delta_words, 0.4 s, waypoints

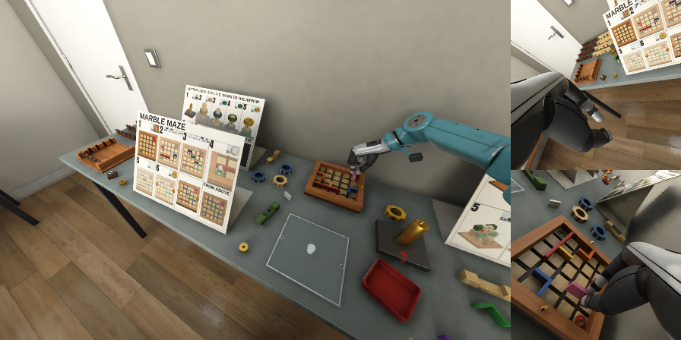R 370 424 481, -1 100 -1, -88 -1 47, 0, tips 15 37 125, 16 54 126, 6 44 69. L -480 174 88, 0 100 0, 24 0 -97, 6, tips 15 -31 124, 16 -62 125, 6 -44 74. Base. Head -14 41. Camera 501, 0 66 75, 100 0 0

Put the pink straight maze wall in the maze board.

R right 2 down 12 away 4 tipaway 0t501506498i501494498m500500500 L left 1 up 1 near 1 tipaway 0 open 1t500501500i500500499m500500500 B500500500 E502500
